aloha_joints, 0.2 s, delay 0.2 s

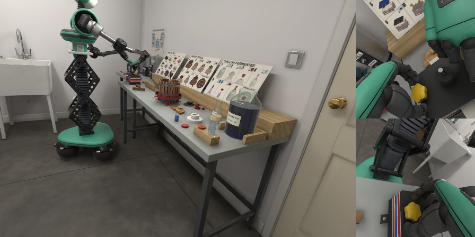R joints 59 12 -62 48 86 -100 -119, 465 -74 905, 1 1 -100, -86 51 0, 47, tips 15 16 124, 24 78 125, 6 78 125, -10 40 66, -21 39 59. L joints 22 23 -44 105 6 -76 45, 467 64 905, -1 -1 -100, -100 4 1, 47, tips 16 -16 124, 24 -78 126, 6 -78 125, -10 -40 66, -21 -39 60. Torso joints 379. Base. Camera -156 -1998 1184, 50 79 -35, 86 -50 10
[0.380, 0.395, -0.765, 1.830, 0.108, -1.333, 0.790, 0.49, 0.016, -0.016, 0.124, 0.024, -0.078, 0.126, 0.006, -0.078, 0.125, -0.010, -0.040, 0.066, -0.021, -0.039, 0.060, 1.025, 0.214, -1.074, 0.842, 1.498, -1.754, -2.072, 0.49, 0.015, 0.016, 0.124, 0.024, 0.078, 0.125, 0.006, 0.078, 0.125, -0.010, 0.040, 0.066, -0.021, 0.039, 0.059, 0.379, 0.000, 0.000, 0.000]

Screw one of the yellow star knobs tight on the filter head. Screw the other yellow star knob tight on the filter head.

[0.367, 0.312, -0.766, 1.807, -0.051, -1.457, 0.963, 0.49, 0.015, -0.016, 0.124, 0.024, -0.078, 0.126, 0.006, -0.078, 0.125, -0.010, -0.040, 0.066, -0.021, -0.039, 0.059, 1.079, 0.130, -1.127, 0.718, 1.461, -1.839, -2.267, 0.49, 0.015, 0.016, 0.124, 0.024, 0.078, 0.125, 0.006, 0.079, 0.125, -0.010, 0.040, 0.066, -0.021, 0.040, 0.059, 0.379, 0.000, 0.000, 0.000]
